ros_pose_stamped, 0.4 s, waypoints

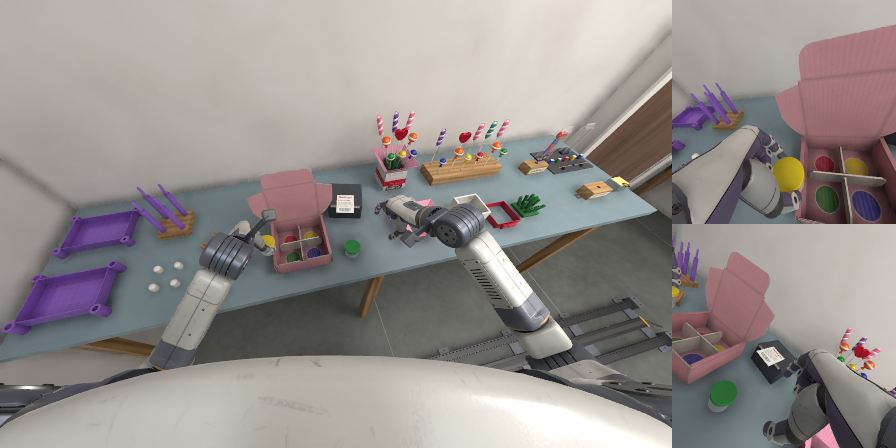R 502 -139 147, 18 24 -95, 86 44 27, 46, tips 15 5 124, 15 89 125, 6 44 74, -10 40 66, -21 40 59. L 451 202 128, 25 -28 -93, -74 -67 0, 30, tips 15 -14 124, 15 -74 125, 7 -44 65, -9 -41 57, -21 -40 52. Base. Head 0 54. Camera 123 0 668, 59 0 -81, 0 -100 0
right_pose: {position: {x: 0.5020, y: -0.1392, z: 0.1475}, orientation: {x: 0.509, y: 0.847, z: 0.151, w: 0.016}}
right_gripper: {position: 0.0458}
right_thumb: {thumb_x: 0.0152, thumb_y: 0.0054, thumb_z: 0.1242}
right_index: {index_x: 0.0151, index_y: 0.0887, index_z: 0.1250}
right_middle: {middle_x: 0.0061, middle_y: 0.0437, middle_z: 0.0743}
right_ring: {ring_x: -0.0099, ring_y: 0.0404, ring_z: 0.0660}
right_little: {little_x: -0.0215, little_y: 0.0395, little_z: 0.0591}
left_pose: {position: {x: 0.4511, y: 0.2019, z: 0.1285}, orientation: {x: 0.896, y: -0.400, z: 0.175, w: 0.079}}
left_gripper: {position: 0.0300}
left_thumb: {thumb_x: 0.0150, thumb_y: -0.0139, thumb_z: 0.1244}
left_index: {index_x: 0.0146, index_y: -0.0744, index_z: 0.1251}
left_middle: {middle_x: 0.0065, middle_y: -0.0435, middle_z: 0.0646}
left_ring: {ring_x: -0.0094, ring_y: -0.0410, ring_z: 0.0570}
left_little: {little_x: -0.0214, little_y: -0.0404, little_z: 0.0522}
base: {forward: 0.0000, left: 0.0000, turn_left: 0.000}
head: {pan: 0.002, tilt: 0.944}

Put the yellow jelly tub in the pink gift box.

right_pose: {position: {x: 0.4892, y: -0.0618, z: 0.0856}, orientation: {x: 0.504, y: 0.858, z: 0.066, w: -0.078}}
right_index: {index_x: 0.0151, index_y: 0.0888, index_z: 0.1250}
right_middle: {middle_x: 0.0061, middle_y: 0.0437, middle_z: 0.0745}
right_ring: {ring_x: -0.0100, ring_y: 0.0403, ring_z: 0.0657}
right_little: {little_x: -0.0216, little_y: 0.0390, little_z: 0.0597}
left_pose: {position: {x: 0.5214, y: 0.1185, z: 0.1304}, orientation: {x: 0.934, y: -0.302, z: 0.183, w: 0.060}}
left_gripper: {position: 0.0154}
left_thumb: {thumb_x: 0.0152, thumb_y: -0.0259, thumb_z: 0.1231}
left_index: {index_x: 0.0159, index_y: -0.0625, index_z: 0.1231}
left_middle: {middle_x: 0.0065, middle_y: -0.0445, middle_z: 0.0630}
left_ring: {ring_x: -0.0100, ring_y: -0.0436, ring_z: 0.0555}
left_little: {little_x: -0.0216, little_y: -0.0421, little_z: 0.0507}
head: {pan: 0.004, tilt: 0.943}
